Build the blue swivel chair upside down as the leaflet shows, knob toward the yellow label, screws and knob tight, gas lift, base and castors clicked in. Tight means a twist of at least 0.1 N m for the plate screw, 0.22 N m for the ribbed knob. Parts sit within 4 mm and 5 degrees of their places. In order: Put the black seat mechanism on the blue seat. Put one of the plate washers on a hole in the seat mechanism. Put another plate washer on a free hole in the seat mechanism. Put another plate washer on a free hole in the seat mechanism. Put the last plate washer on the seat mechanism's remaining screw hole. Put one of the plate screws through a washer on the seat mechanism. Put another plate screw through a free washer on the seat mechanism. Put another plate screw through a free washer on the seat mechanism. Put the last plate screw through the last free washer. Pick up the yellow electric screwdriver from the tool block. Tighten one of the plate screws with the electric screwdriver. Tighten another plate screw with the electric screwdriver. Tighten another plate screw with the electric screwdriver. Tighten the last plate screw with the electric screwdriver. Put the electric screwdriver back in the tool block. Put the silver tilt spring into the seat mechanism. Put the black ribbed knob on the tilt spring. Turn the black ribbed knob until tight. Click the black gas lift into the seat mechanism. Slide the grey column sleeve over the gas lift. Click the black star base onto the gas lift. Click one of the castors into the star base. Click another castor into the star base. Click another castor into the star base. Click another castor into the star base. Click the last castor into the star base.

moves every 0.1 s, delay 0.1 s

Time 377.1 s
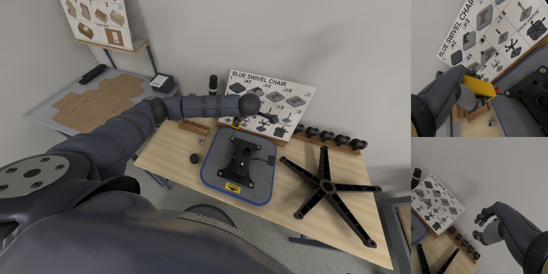C557 R632549304501594534501466594017t515531624i523562625m506563625r490540566l479539560e636550195 L539625355481598507462500407035t511478624i522428625m505427625r487437621l472433609e458584329 E521557

L502480486500511501500
L503481482500514501500t510456481i499527491r500501500
L504482478500516501500r500499500
L506482474500518501500
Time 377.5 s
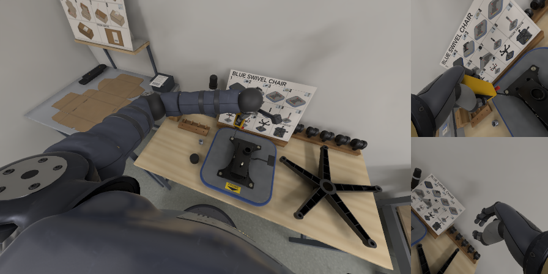C557 R632549304501594534501466594017t515531624i523562625m506563625r490540566l479539560e636550195 L540617349482598510448499414035t512478624i522428625m505427625r488438621l472433609e456581331 E521557

L507483470499518501500e500492503
L508485467499518501500r500502500e501492503
L509487463500519500500e504494502
L510488459500519500500e508496501
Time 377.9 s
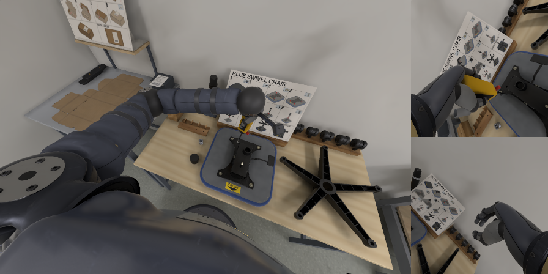C557 R632549304501594534501466594017t515531624i523562625m506563625r490540566l479539560e636550195 L543610337484598514427498431035t514478624i523428625m505428625r488437621l472433609e456578332 E521557

L510491455500518501500t508456480i497527491r500496501
L511493452500518501500
L512498451500518501500
L512504452500519501500m500515495r500502499
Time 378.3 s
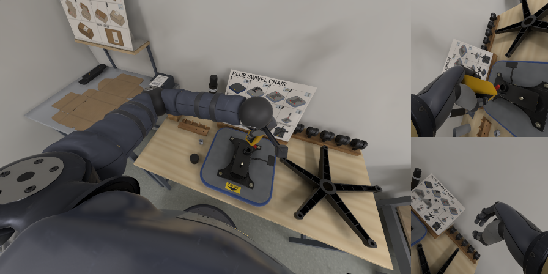C557 R632549304501594534501466594017t515531624i523562625m506563625r490540566l479539560e636550195 L548607318488597519411498454035t516478624i522427625m505428625r487436622l472433609e461577332 E521557

L510511454500518501500t505456481r500504498
L508518458500517501500
L507522466500516501500
L505522475500513500500e504509495
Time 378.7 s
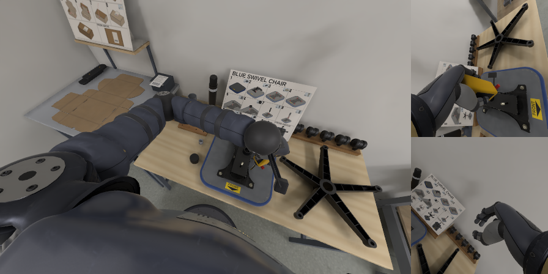C557 R632549304501594534501466594017t515531624i523562625m506563625r490540566l479539560e636550195 L553611299491597523402496480035t518478624i521427626m505429625r487438620l472433609e469581329 E521557

L503519484499508500500e501507496
L501513491499504500500e499506497
L500507496500502500500e499504499
Le499501500
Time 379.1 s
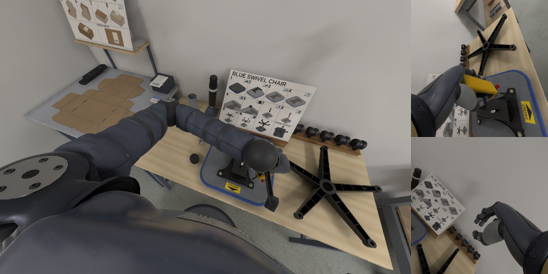C557 R632549304501594534501466594017t515531624i523562625m506563625r490540566l479539560e636550195 L555620291494597523400496493035t518478624i521427626m505429625r487438620l472433609e470585327 E521557

L500499500
hold
Lt503456481i499529490r500501500
hold
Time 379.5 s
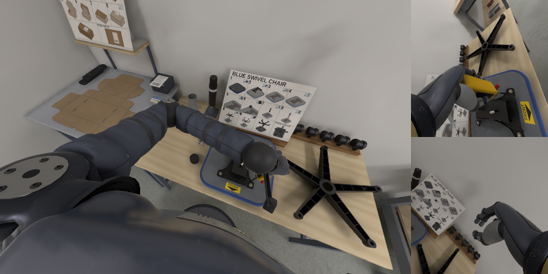C557 R632549304501594534501466594017t515531624i523562625m506563625r490540566l479539560e636550195 L555621290494597524400496494035t518478624i521427626m505429625r487438620l472433609e470585327 E521557

hold
Lt503456481r500499501
hold
hold
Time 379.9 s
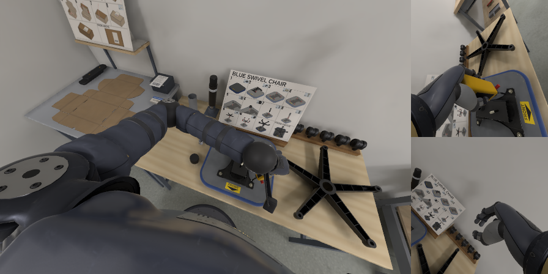C557 R632549304501594534501466594017t515531624i523562625m506563625r490540566l479539560e636550195 L555621290494597524400496494035t517478624i521427626m505428625r487438620l472433609e470585327 E521557

Lr500498500
hold
Li499528491r501500500
L500499500r501504499
L500500500499500499500
L500504500498500498500r500501500
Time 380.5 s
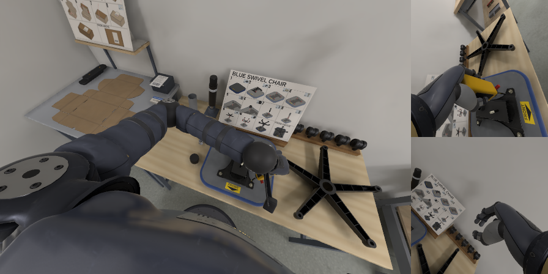C557 R632549304501594534501466594017t515531624i523562625m506563625r490540566l479539560e636550195 L555621291494597524400496494035t516478624i522427626m505428625r488438621l472433609e470585327 E521557

L499509500497500496500i498529490m500516494r499497501
L498512500497500496500
L498512499498500497500
L499509499r500500499
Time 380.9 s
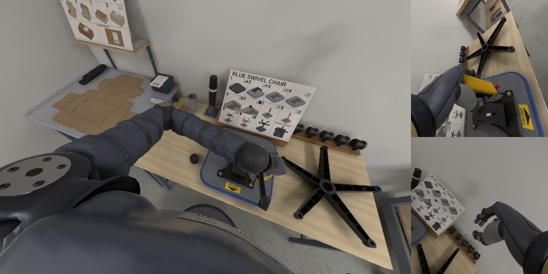C557 R632549304501594534501466594017t515531624i523562625m506563625r490540566l479539560e636550195 L555625291499598520400500494035t516478624i520427626m505428625r487436621l472433609e466588326 E521557

L500506499
L501504500m500515495r500503499
L500504500
L500505500
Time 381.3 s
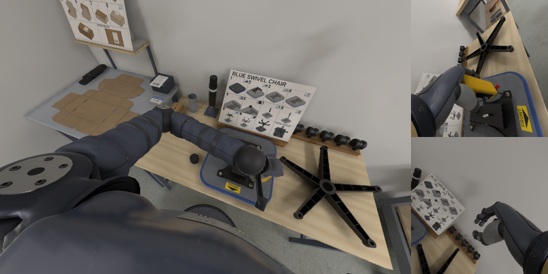C557 R632549304501594534501466594017t515531624i523562625m506563625r490540566l479539560e636550195 L555628290500598520400501494035t516478624i520427626m504428625r487437621l472433609e464591325 E521557

L499506500i500529490r501500500
L499507500
L499508500
Lr500502500
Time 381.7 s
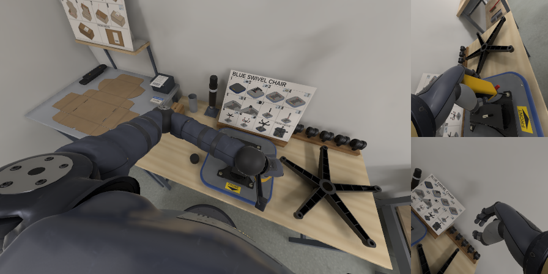C557 R632549304501594534501466594017t515531624i523562625m506563625r490540566l479539560e636550195 L556629291501598520400502494035t515478624i521427626m504428625r488437621l472433609e465591325 E521557

L499508501
hold
Lm500516494r500498500
L498508500
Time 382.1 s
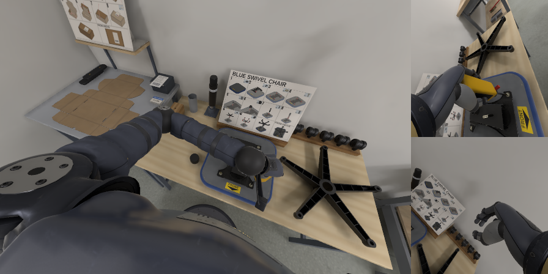C557 R632549304501594534501466594017t515531624i523562625m506563625r490540566l479539560e636550195 L556629291501598520400502494035t514478624i521427625m504428625r487438621l472433609e465591325 E521557

hold
Lr500504499
L499508501
L499508501
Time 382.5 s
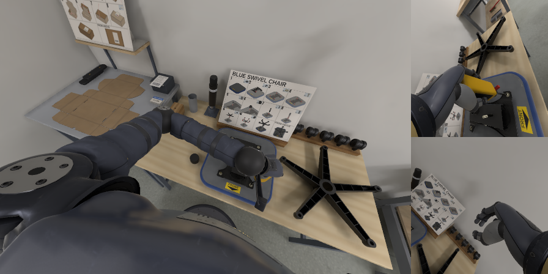C557 R632549304501594534501466594017t515531624i523562625m506563625r490540566l479539560e636550195 L556629291501598520400502494035t514478624i521427625m504428625r487438621l472433609e465591325 E521557

Lr500497501
hold
L498508500
Lt508457481r501500500
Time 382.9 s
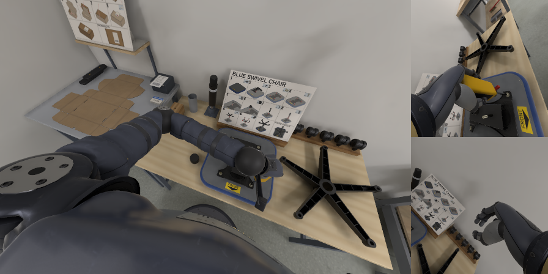C557 R632549304501594534501466594017t515531624i523562625m506563625r490540566l479539560e636550195 L556629291501598520400502494035t513478624i521427625m504428625r487436621l472433609e465592325 E521557

hold
L499508501r500502499
L499508501
hold
